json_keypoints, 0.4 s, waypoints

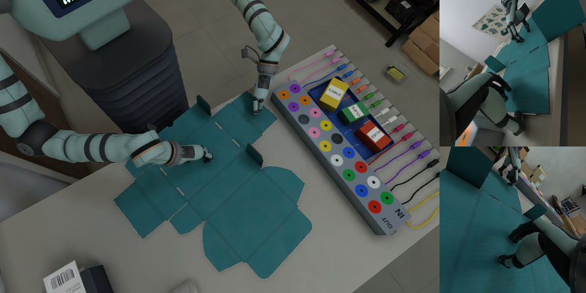R 433 -32 15, 1 0 -100, 51 86 0, 39, tips 13 15 104, 18 66 105, 3 67 105. L 419 234 3, 10 -11 -99, -62 77 -15, 29, tips 10 -10 91, 13 -68 92, 5 -36 62. Base. Camera 638 -114 697, -26 22 -94, 66 75 0
{"right": {"points": [431.4, -32.2, 135.0, 417.4, -57.6, 14.9, 447.8, -7.0, 15.2], "thumb": [13.3, 15.1, 104.5], "index": [18.0, 66.5, 105.4], "middle": [3.0, 67.1, 105.4]}, "left": {"points": [407.5, 247.4, 121.7, 403.7, 253.1, -0.6, 434.3, 215.3, 6.5], "thumb": [9.9, -10.3, 90.8], "index": [13.3, -67.8, 91.8], "middle": [5.2, -36.5, 62.3]}, "base": [0.0, 0.0, 0.000]}

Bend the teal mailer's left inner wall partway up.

{"right": {"points": [430.5, -34.5, 120.9, 415.4, -61.0, 1.1, 446.1, -9.4, 0.8], "thumb": [12.4, 11.9, 104.7], "index": [18.1, 64.3, 105.4], "middle": [4.0, 65.4, 106.2]}, "left": {"points": [407.8, 239.4, 142.9, 404.3, 244.0, 20.6, 434.5, 207.1, 27.9], "thumb": [14.9, -11.3, 89.8], "index": [13.1, -67.8, 92.1], "middle": [5.1, -35.8, 62.3]}, "base": [0.0, -0.1, 0.000]}
